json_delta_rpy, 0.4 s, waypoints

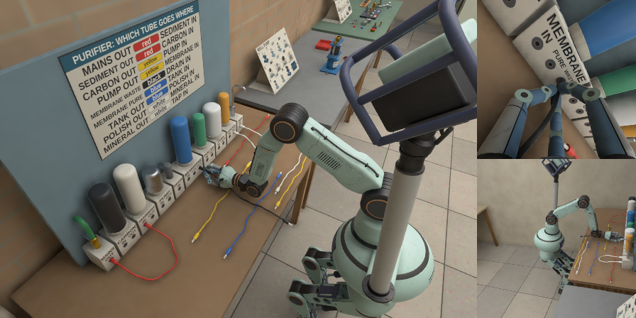R 636 36 839, 98 1 -18, 10 -86 49, 4, tips 0 -8 146, 11 5 146, -9 4 146. Base. Camera 48 754 1766, 37 -63 -68, -86 -51 0

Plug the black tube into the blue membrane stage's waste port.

{"arm": {"position": {"x": -2.0, "y": -0.3, "z": 0.1}, "rotation": {"roll": 0.0, "pitch": 0.0, "yaw": -0.1}, "grip": 0.25, "thumb": {"thumb_x": 0.0, "thumb_y": -29.0, "thumb_z": 1.3}, "index": {"index_x": 8.2, "index_y": 5.0, "index_z": -0.1}, "middle": {"middle_x": -9.0, "middle_y": 6.5, "middle_z": -0.2}}, "base": {"forward": 0.1, "left": 0.1, "turn_left": 0.0}}
